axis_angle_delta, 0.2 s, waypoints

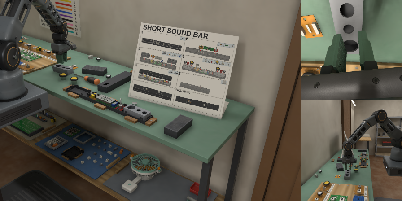R 503 208 76, -1 -1 -100, -97 -25 1, 22. Base. Camera -519 -1153 695, 72 52 -46, 60 -80 4

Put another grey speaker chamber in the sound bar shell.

position: 0.3 1.4 -1.0; rotation: 0.00 -0.03 -1.00 7.0; gripper: 5.7
base: 0.0 0.0 0.0
